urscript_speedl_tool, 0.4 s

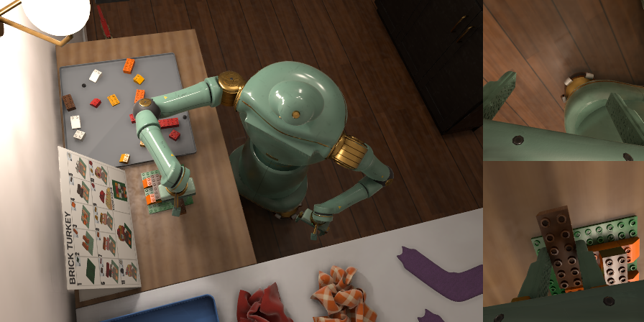R -85 1256 424, 0 100 0, -96 0 -28, 30. L 480 1628 444, 0 100 -1, -87 0 50, 110. Base. Camera 2122, 10 90 42, 99 -11 0

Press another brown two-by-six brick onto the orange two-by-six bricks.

speedl(in_tool([0.001, 0.000, 0.000, 0.00, 0.00, 0.00]), a=5) # right
rq_move(254) # right
speedl(in_tool([0.000, 0.000, 0.000, 0.00, 0.00, 0.00]), a=5) # left
rq_move(0) # left
set_base([-0.047, -0.045, 0.000])
